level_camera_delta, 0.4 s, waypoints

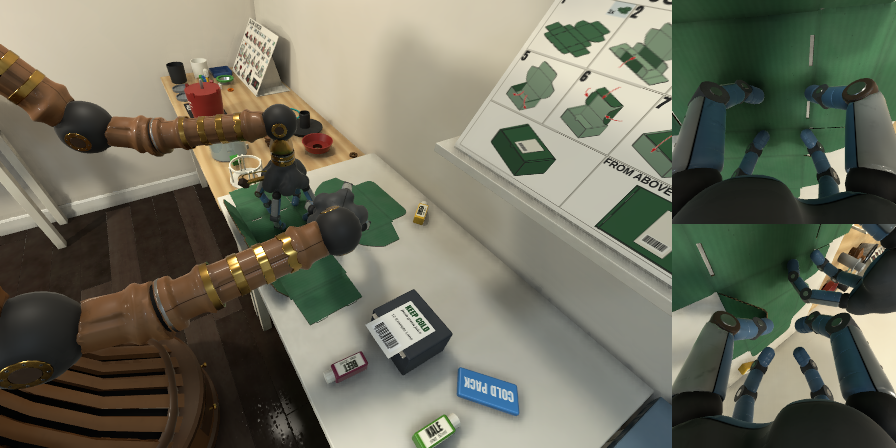R 22 544 603, 3 59 81, 30 -78 55, 49, tips 0 -34 178, 35 0 179, 0 35 179, -35 0 179. L -119 631 694, 0 100 0, -96 0 29, 85, tips 0 52 178, 50 -2 177, -4 -52 177, -52 1 178. Base. Camera 651, 2 70 72, 100 -3 0

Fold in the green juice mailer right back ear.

R529497473473489502501t500499501i500500500m500500500r501500500 L495516498499501500503t500501501i504502502m504498502r498499501 B500500500
